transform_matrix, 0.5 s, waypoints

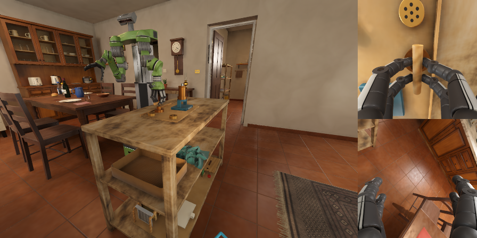R 452 -104 1107, 70 0 -71, 59 -55 58, 126, tips 18 -74 147, 18 74 147, -18 74 147, -18 -74 147. L 466 632 896, 0 0 -100, 3 -100 0, 11, tips 18 13 146, 18 -14 145, -18 -13 145, -18 14 145. Base. Camera 1260 1237 1083, -83 -46 -30, -48 88 -2
right matrix: 0.391 0.593 0.704 0.452 0.833 -0.553 0.004 -0.104 0.392 0.585 -0.710 1.107; gripper: 0.126; thumb: 0.018 -0.074 0.147; index: 0.018 0.074 0.147; middle: -0.018 0.074 0.147; ring: -0.018 -0.074 0.147
left matrix: 0.999 0.034 -0.002 0.466 0.034 -0.999 -0.004 0.632 -0.002 0.004 -1.000 0.896; gripper: 0.011; thumb: 0.018 0.013 0.146; index: 0.018 -0.014 0.145; middle: -0.018 -0.013 0.145; ring: -0.018 0.014 0.145
base: 0.000 0.000 0.000

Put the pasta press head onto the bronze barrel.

right matrix: 0.391 0.594 0.703 0.452 0.833 -0.554 0.005 -0.104 0.392 0.584 -0.711 1.107
left matrix: 0.999 0.034 0.000 0.454 0.034 -0.999 -0.002 0.641 0.000 0.002 -1.000 0.952; gripper: 0.000; thumb: 0.018 -0.014 0.130; index: 0.018 0.024 0.121; middle: -0.018 0.025 0.121; ring: -0.018 -0.024 0.122
